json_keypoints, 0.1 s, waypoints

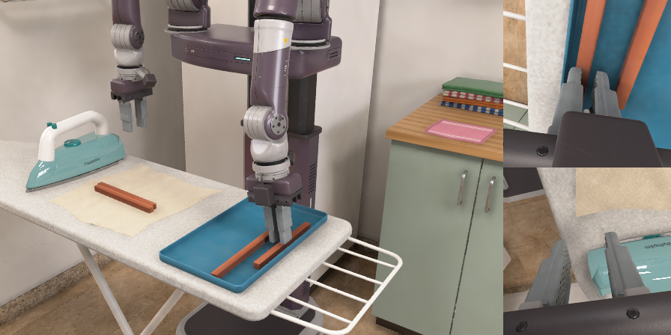R 323 -148 997, 0 0 -100, 100 -3 0, 36. L 450 379 908, 0 18 -98, 1 -98 -18, 14. Base. Camera 1226 852 1425, -76 -53 -38, -58 82 1
{"right": {"points": [323.2, -147.7, 1116.6, 294.9, -147.2, 996.6, 350.9, -148.7, 996.5]}, "left": {"points": [450.0, 358.1, 1025.8, 450.5, 362.6, 904.8, 450.1, 395.7, 910.7]}, "base": [0.0, 0.0, 0.000]}

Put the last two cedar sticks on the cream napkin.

{"right": {"points": [324.4, -147.6, 1116.3, 295.7, -147.6, 996.4, 351.7, -148.4, 996.1]}, "left": {"points": [491.0, 351.2, 1025.9, 492.3, 355.6, 904.9, 491.9, 388.3, 910.6]}, "base": [-0.1, -0.4, 0.000]}
